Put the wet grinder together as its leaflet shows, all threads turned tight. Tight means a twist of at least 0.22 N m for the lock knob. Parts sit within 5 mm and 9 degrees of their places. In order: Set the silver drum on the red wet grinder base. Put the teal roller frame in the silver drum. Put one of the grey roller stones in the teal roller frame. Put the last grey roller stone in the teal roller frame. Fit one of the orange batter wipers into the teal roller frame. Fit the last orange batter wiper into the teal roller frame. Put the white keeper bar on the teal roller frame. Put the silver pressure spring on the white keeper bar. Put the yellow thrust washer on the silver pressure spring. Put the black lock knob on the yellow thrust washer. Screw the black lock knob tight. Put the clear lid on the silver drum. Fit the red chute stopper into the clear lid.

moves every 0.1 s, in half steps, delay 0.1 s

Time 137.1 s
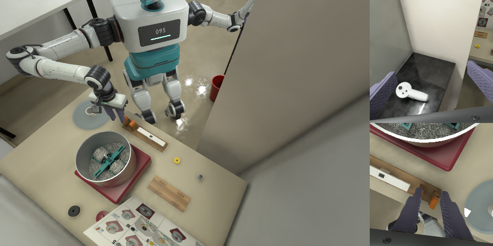C561 R439677348500600499402500522034e368620372 L597625426493552415400494505128e589654520

R533552535500538500500
R530546533502534501500
R523536524500526500500
R515524515501516498500
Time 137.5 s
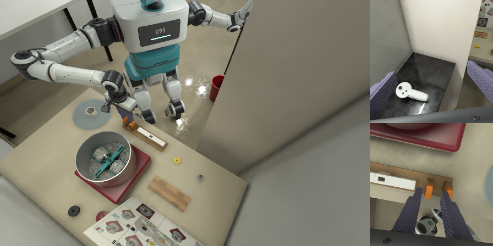C561 R447689356500600500413500549034e372621369 L597625426493552415400494505128e589654520

R506510506501508498500
hold
hold
R502518501500496500500
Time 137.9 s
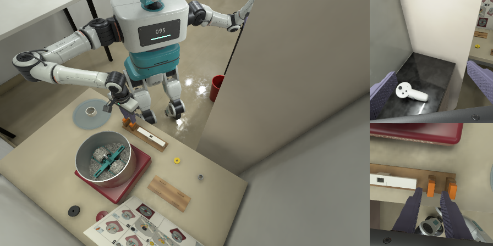C561 R448692358500600500416500554034e373622368 L597625426493552415400494505128e589654520

R503538502500494500500
R503546502
R502546501500498500500
R500538500
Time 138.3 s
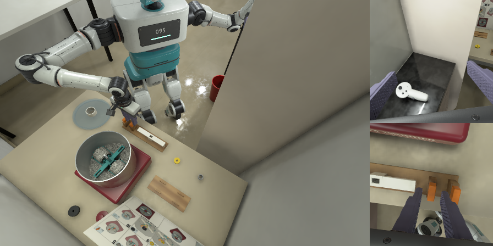C561 R448698358500600500414500551034e374624367 L597625426493552415400494505128e589654520

R500526500
R500514500
hold
hold
